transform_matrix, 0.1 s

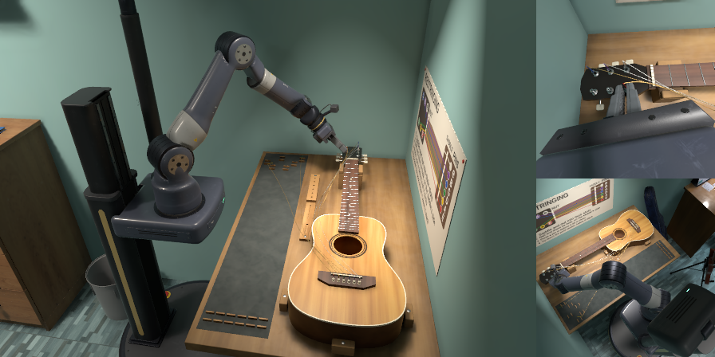R 563 350 102, 71 0 -71, 17 -97 18, 7. Base. Camera 569 -975 816, -18 82 -54, 98 19 -4
matrix: 0.688 0.171 0.706 0.563 0.245 -0.970 -0.004 0.350 0.684 0.175 -0.709 0.102; gripper: 0.007
base: 0.000 0.000 0.000

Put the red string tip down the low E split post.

matrix: 0.687 0.171 0.706 0.562 0.244 -0.970 -0.003 0.349 0.684 0.174 -0.708 0.103; gripper: 0.009
